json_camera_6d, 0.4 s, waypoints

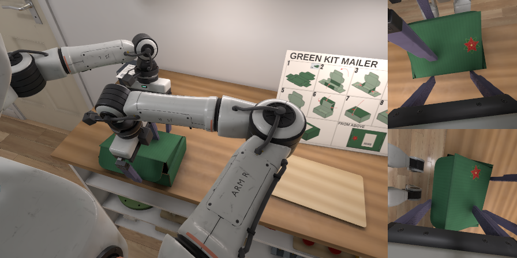R -139 81 677, 6 51 86, 28 -83 48, 128. L -142 -14 781, -3 81 58, -96 -19 22, 110. Base. Camera 647, 0 -67 -75
{"right": {"position": [-0.139, 0.081, 0.677], "rotation": [-0.958, -0.213, 0.193, 0.281, -0.833, 0.476], "gripper": 0.128}, "left": {"position": [-0.142, -0.014, 0.781], "rotation": [-0.287, 0.548, -0.786, -0.957, -0.189, 0.219], "gripper": 0.110}, "base": [0.000, 0.000, 0.000]}

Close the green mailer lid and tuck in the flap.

{"right": {"position": [-0.132, 0.058, 0.683], "rotation": [-0.956, -0.214, 0.199, 0.286, -0.824, 0.490], "gripper": 0.092}, "left": {"position": [-0.142, -0.009, 0.779], "rotation": [-0.300, 0.529, -0.794, -0.953, -0.199, 0.227], "gripper": 0.110}, "base": [0.000, 0.000, 0.000]}
